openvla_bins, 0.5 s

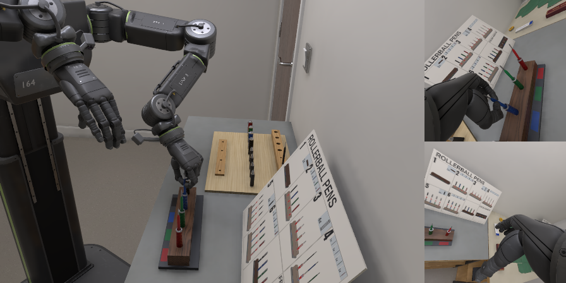R -193 -18 602, -2 89 47, 81 29 -51, 81, tips 13 -10 103, 18 89 104, 3 90 105, -11 90 102, -24 88 86. L -65 113 874, 2 90 44, -75 -27 60, 0, tips 14 -31 90, 16 -45 92, 5 -38 53, -9 -35 47, -18 -35 43. Base. Camera 616, 2 -89 -46

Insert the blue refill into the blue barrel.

128 128 128 128 128 128 255 128 128 128 128 128 128 128 128 128 128 128 128 128 128 128 128 128 128 127 128 128 1 128 132 130 128 125 130 128 128 128 128 128 128 128 128 128 128 128 128
